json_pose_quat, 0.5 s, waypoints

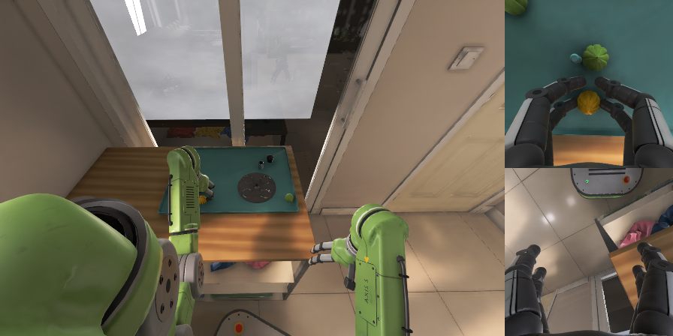R 369 -120 60, 0 0 -100, 0 100 0, 126, tips 18 -74 147, 18 74 147, -18 74 147, -18 -74 147. L 435 419 27, 19 9 -98, 44 -90 0, 10, tips 18 15 144, 18 -11 143, -18 -23 146, -18 23 146. Base. Head 25 46. Camera 105 35 662, 63 29 -72, 42 -91 0
{"right": {"position": [0.369, -0.120, 0.060], "rotation": [0.001, 0.000, -1.000, 0.000], "gripper": 0.126, "thumb": [0.018, -0.074, 0.147], "index": [0.018, 0.074, 0.147], "middle": [-0.018, 0.074, 0.147], "ring": [-0.018, -0.074, 0.147]}, "left": {"position": [0.435, 0.419, 0.027], "rotation": [0.025, -0.969, -0.223, -0.103], "gripper": 0.010, "thumb": [0.018, 0.015, 0.144], "index": [0.018, -0.011, 0.143], "middle": [-0.018, -0.023, 0.146], "ring": [-0.018, 0.023, 0.146]}, "base": [0.000, 0.000, 0.000], "head": [0.436, 0.799]}

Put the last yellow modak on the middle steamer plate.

{"right": {"rotation": [0.000, 0.000, -1.000, 0.000]}, "left": {"position": [0.434, 0.421, 0.043], "rotation": [0.023, -0.968, -0.227, -0.101], "gripper": 0.004, "thumb": [0.018, 0.012, 0.143], "index": [0.018, -0.007, 0.141], "middle": [-0.018, -0.006, 0.141], "ring": [-0.018, 0.007, 0.141]}, "head": [0.434, 0.799]}
